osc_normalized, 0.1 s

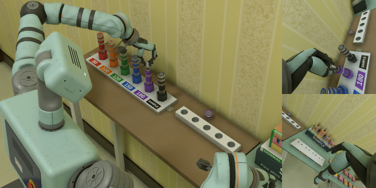R 317 -471 329, 0 0 -100, 100 0 0, 81, tips 13 -10 103, 18 89 104, 3 90 105. L 537 268 145, 0 -1 -100, -92 38 0, 7, tips 13 -28 105, 21 -48 105, 6 -48 105. Base. Camera -212 -875 1237, 39 63 -67, 82 -57 -5

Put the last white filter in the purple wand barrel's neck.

[0.000, 0.000, 0.000, 0.000, 0.000, 0.000, -1.00, 0.000, 0.000, 0.000, 0.000, 0.000, 0.000, 0.000, 0.000, 0.000, 0.003, 0.002, -0.013, 0.000, 0.000, 0.000, 0.85, 0.000, 0.000, 0.000, 0.000, 0.000, 0.000, 0.000, 0.000, 0.000, 0.000, 0.000, 0.000]
